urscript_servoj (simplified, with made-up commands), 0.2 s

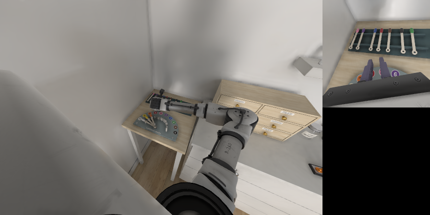R joints 13 92 -101 113 41 -68 -96, 708 387 881, 62 36 -70, 50 -87 0, 19. Torso joints 624. Camera 237 47 1419, 59 41 -70, 57 -82 0
servoj([0.2230, 1.6040, -1.7684, 1.9715, 0.7167, -1.1908, -1.6725])
rq_move(211)
set_torso([0.624])

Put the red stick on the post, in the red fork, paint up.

servoj([0.1171, 1.5776, -1.7535, 1.7658, 0.7240, -1.2649, -1.6126])
